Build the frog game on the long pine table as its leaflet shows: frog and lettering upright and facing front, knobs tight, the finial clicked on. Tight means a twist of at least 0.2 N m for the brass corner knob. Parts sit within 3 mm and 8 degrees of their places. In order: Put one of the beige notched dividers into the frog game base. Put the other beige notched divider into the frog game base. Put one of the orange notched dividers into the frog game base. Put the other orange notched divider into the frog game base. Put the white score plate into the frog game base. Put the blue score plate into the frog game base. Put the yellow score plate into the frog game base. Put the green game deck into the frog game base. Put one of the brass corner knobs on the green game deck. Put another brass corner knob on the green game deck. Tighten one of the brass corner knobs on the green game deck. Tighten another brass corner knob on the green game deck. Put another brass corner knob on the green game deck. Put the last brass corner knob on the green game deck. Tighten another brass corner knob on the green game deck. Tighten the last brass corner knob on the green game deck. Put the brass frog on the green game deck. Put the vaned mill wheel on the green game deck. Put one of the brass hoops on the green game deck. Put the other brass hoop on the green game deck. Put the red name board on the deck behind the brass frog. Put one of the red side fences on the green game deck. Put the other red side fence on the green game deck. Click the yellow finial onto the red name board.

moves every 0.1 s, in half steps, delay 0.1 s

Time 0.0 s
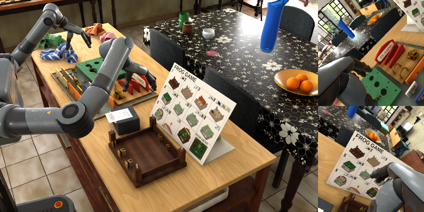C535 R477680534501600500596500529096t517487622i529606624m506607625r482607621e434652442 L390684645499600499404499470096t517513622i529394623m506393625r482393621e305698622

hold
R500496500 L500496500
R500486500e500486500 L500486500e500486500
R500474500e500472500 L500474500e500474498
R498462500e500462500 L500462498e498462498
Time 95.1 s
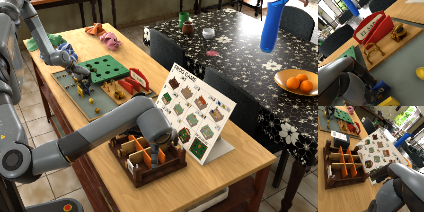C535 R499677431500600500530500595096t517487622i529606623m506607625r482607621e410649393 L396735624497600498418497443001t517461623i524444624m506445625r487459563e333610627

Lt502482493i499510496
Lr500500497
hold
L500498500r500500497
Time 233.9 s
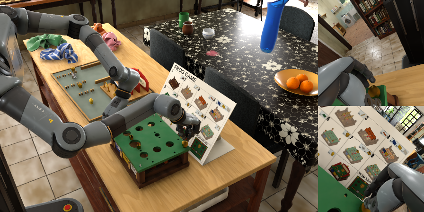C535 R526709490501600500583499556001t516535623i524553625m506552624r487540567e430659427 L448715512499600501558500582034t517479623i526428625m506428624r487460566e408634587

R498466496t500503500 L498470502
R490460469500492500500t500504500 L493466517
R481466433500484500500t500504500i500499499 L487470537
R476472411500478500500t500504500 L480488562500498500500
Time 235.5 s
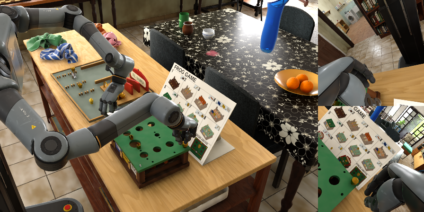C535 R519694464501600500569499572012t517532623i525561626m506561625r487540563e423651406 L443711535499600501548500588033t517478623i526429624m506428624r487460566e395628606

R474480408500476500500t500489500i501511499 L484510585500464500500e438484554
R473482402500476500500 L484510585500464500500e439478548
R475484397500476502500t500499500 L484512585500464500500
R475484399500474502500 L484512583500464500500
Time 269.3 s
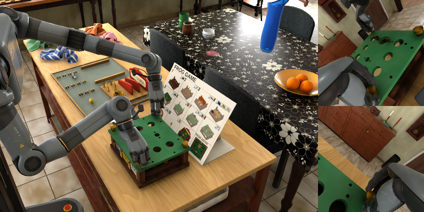C535 R481714460501600499557499418020t516528624i525564625m506565625r486542557e390688436 L492715538500600500480500598020t517472624i525436625m506435625r486457557e406646581

R498500502500466502500t500498500i500502500m500502500 L500500504500470500500t500501500i500498500m500498500
R498500502500450502500t500498500i500502500m500503500 L500500502500450500500t500503500i500498500m500498500
R496500500502434500500t500494500i501506500m500505500r500499504e473486428 L498500500500434500500t500505500i501494499m500494499r500501504
R496500498502422500500t500495500r500498506 L498500498500422500500t500505500m500495500r500502506e453528543
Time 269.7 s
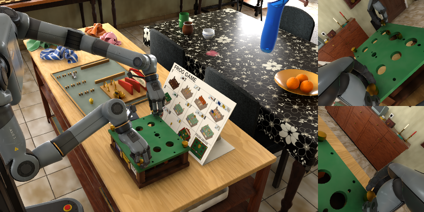C535 R480714460500600499582500443026t516526624i525567625m506569625r487542557e386686426 L492715539499600501447499585026t517474623i526431625m506432625r486457557e400649590

R498500498502416500500t500497500r500498507 L498500496500416498500i500495499m500497500r500503507
R500498498502414500500i500501500r500499505 L500500494500416498500i500499500r500502506
R500498498502412500500r500500504 L500500494500414498500i500501500
R498500500502404500500e506434409 L502500496500404498500
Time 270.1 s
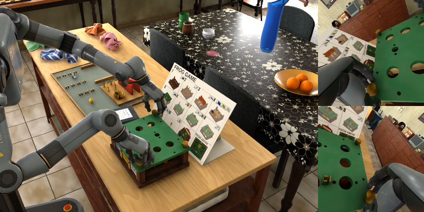C535 R480714460500600498600500505033t516522624i526571625m506571625r487540565e382678408 L492715538499600501407499536033t517477623i526427624m506429625r487460565e392658592

R498498500502396500500r500500502 L502500498500396498500r500500501
R500498496504394500500 L502502498500394500500
R502498496504396500500 L504502498502394500500
R504500498502398502500e572422469 L504502498502394500500
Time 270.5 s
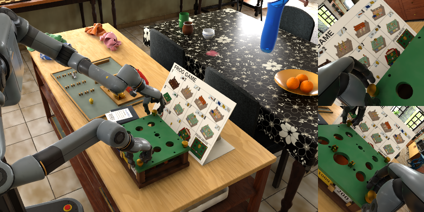C535 R479715460501600498567501574033t516522624i526571625m506571625r487540567e391659390 L492715537500600499409499458033t517477623i526428624m506429625r487460566e393667577

R504498498502396502500 L502500498502394500500r500500501
R504494500502394502500 L502500500502394502500
R502494502504392502500 L500502498502394502500e563436391
R502496502504392502500 L496500498502424502500
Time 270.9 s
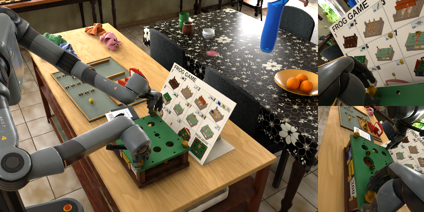C535 R480715459501600499494501600033t516522624i526571625m506571625r487540567e408652394 L493715537500600499467499406033t517477623i526428624m506429625r487460567e403660554

R502496502502390502500 L498496502502466502500
R502496504500390502500
R502496504500392502500
R500496502500424502500
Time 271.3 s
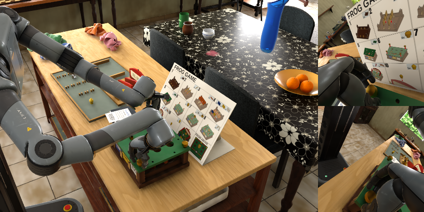C535 R480715459501600500422501563033t516522624i526571625m506571625r487540567e424652408 L493715538500600500481500402033t517477623i526428624m506429625r487460567e405656549

R500498500500468500500
hold
L498498496
Rt500502500i500498500m500498500 Lt500499500m500501500
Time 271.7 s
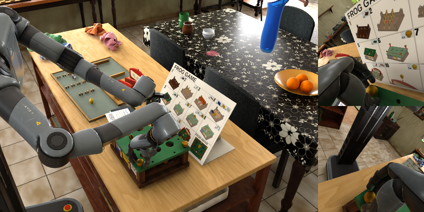C535 R480714459501600501414501551033t516522624i526571625m506571625r487540567e426651411 L493715537500600500481500402033t517477623i526428624m506429625r487460567e405656549

Rt500506500i499494500m500494500 Lt500495500i500504500m500505500
hold
Rt500505500i499494500m500494499 Lt500496500m500505500
Rt500501499i500498499m500498499 Lt500496500i500504500m500505500
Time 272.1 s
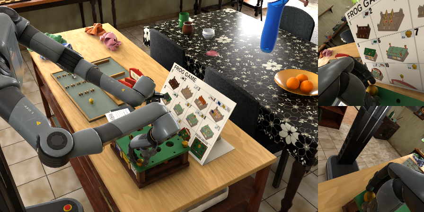C535 R481714459501600500414501551023t516527624i525566625m506566625r487540567e426651411 L493715537500600500481500402025t517473623i525432624m506433625r487460567e405656549

Rt501512496i499493498m500493497r500500498 Li500504500
Rt503524492i499488496m500488495r500500497 Lt500499500m500501500
Rt504533486i499484494m500484492 Lt500494498m500504498r500500499
Rm500484493r500500497 Lt502482494i500506498m500509496r500500497
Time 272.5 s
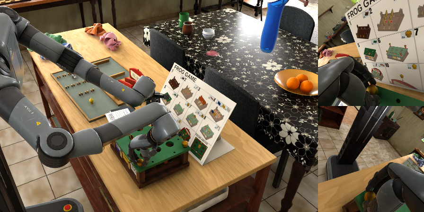C535 R480715459501600500414501551017t517530623i525563624m506564624r487540564e426652411 L493715537500600500481500402020t517472624i525435624m506436625r487460567e405656549

Rt503528489i499486495m500486494r500500497 Lt503472490i499511496m500514494
Rt503520493i499490497m500489496 Lt503473490i499512496r500500497
R498498502500528500500t502518494i499491497m500490496r500500497 L502498502500526500500t502478492i499509497m500512495r500500497e495510546
R498498502498568500500t502515495i499492498m500491497 L500498502500562500500t502480493r500500497e483526597
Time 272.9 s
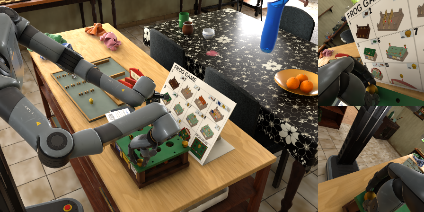C535 R481715459501600500416501554017t517530623i525563624m506564624r487540561e426652411 L493715537500600500479500402017t517469623i525436624m506436624r487460564e405656549

R498498502498592500500t502514496i499493498m500492497r500500497 L498498502500586498500t503478492r500500497
R498500502500604500500t502515496r500501497 L498500500500596500500t503476492i499509498m500513495r500500497
R498500500500610498500t502517495i499492498m500491497 L498498502500604500500t503475491i499510497
R498500500500612498500t502518494i499491497 L498498502498606500500t503476491r500499497
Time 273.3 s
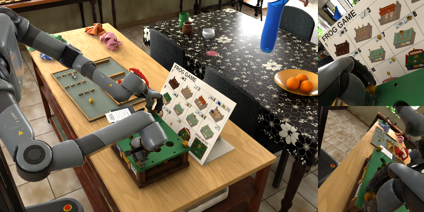C535 R480714459500600499472501596018t517530623i525563624m506564624r487541558e415653399 L492715537500600501424500435017t517469623i525436624m506436624r487460560e399662570

R500500500500612498500r500501499 L498500502498604500500t502479493i499509497m500511495
R500500500500604498500t502517495r500502499 L498498502500598500500t501482494i499508498m500510496
R500500502502598498500e433526487 L498498502500592500500t501483495i499507498m500509496r500499499e494458561
R500500502502594498500 L500498502498588500500t501485495
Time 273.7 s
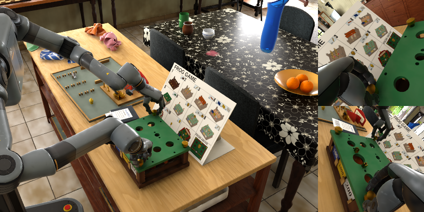C535 R480714460500600499550501586018t517530623i525563624m506564625r486543556e399652389 L492715537500600501400499507017t518469623i525435624m506436625r487459557e393660588

R500500502500592498500e438576534 L498498504498586500500i500507498r500498499
R500500502498590498500 L498500504498584500500t500486496m500509497
R500500500498586498500 L500500504500578500500t500484495m500510496
R500500500498584500500t502516495i499492498 L500498504500576500500t501481493i499509497m500511495
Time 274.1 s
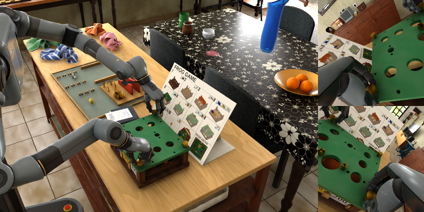C535 R480714460500600500594500534018t516530623i525563624m506564625r486543556e386666395 L492716538500600501424499565017t518469623i525435624m506436625r486457556e397648595

R500500500498586500500t502515495 L500498504500580502500
R500500500498590500500 L502498504500584502500i499510497
R500500500498576500500t501514496i499492498m500492497 L500498502498572500500t501478492i499512496m500513494
R500500500498540500500 L498498500498538500500t501477491i499513496m500514494
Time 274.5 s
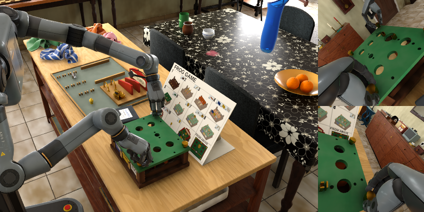C535 R480714460501600500594500465018t517530623i525563625m506564625r486543556e384682416 L492715538500600500479500598017t518469623i525435624m506436624r486457556e407643582

Lt501476491
Rt501512496i500494498m500493497
Rt501513496 Lt501477491
Rt501508498i500496499m500496498 Lt500486496i499507498m500509497
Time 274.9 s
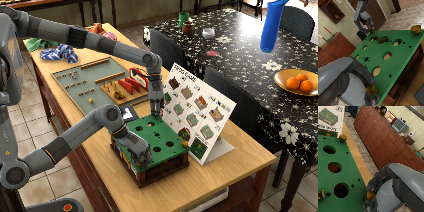C535 R480714460501600500592499460018t516529623i525563624m506564624r486543556e385683417 L492715538500600500484500599017t517469623i525435624m506436624r486457556e408642580

R498500500500496500500t500502500i500499500m500499500 L498498500500496500500t500497500i500501500m500502500
R498500500500492500500t500499500i500501500m500501500 L498498500500492500500t500501500i500499500m500499500
R498500500500488500500t500499500i500502500m500502500 L500498500500490500500t500501500i500498500m500499500
R498500500500480500500t500498500i500502500m500502500 L500498500500482500500t500501499i500498499m500498499
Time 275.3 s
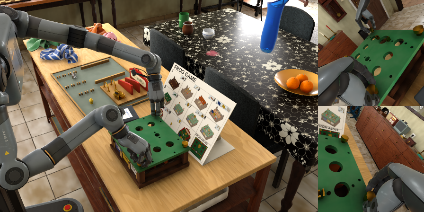C535 R480714460501600500594499465022t517528623i525565625m506566625r486543556e384682416 L492715538500600500479500598021t517471623i525433624m506434625r486457556e407643582

R498500500500464500500t500498500i500502500m500503500 L500500500500464500500t500502500i500498500m500498500
R498500498500448500500t500495500i501506500m500505500r500499503 L498500502502448500500t500505500i500495501m500495500r500501503
R498498498500438500500r500498506e498460438 L498500500500434500500t500506500r500502506
R498498498500434500500i500504500r500497506 L498500498498428500500i500496500r500503507e465508547
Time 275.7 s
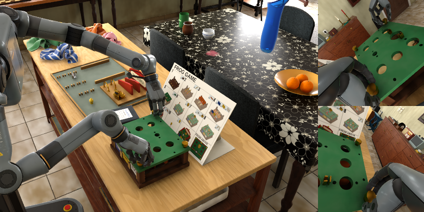C535 R480714460501600499600500501030t517524623i526570625m506570625r487542559e383676406 L492715539499600501444498583029t517475623i526429625m506430625r487458559e401644592

R500498498502432500500i500501500r500498507 L498500496500426498500i500499500r500502506
R500500498502430502500 L500500496500424498500i500501500r500501505
R500498500502428500500 L500500496498422498500t500500501r500500503
R500498500502422500500r500500502 L500502496500416498500
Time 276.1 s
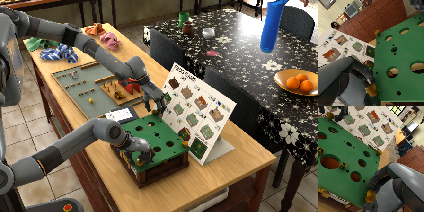C535 R480714460501600499585500552033t516523623i526571625m506571625r487540566e387664393 L491715538499600500408499539032t517478623i526429625m506429625r487460566e395650596

R500498498502414502500 L502502498500404500500
R502498496500406502500 L504500498500396500500
R504498496500402502500e569458507 L504502500502392500500
R504498498502400502500 L504502500502390500500
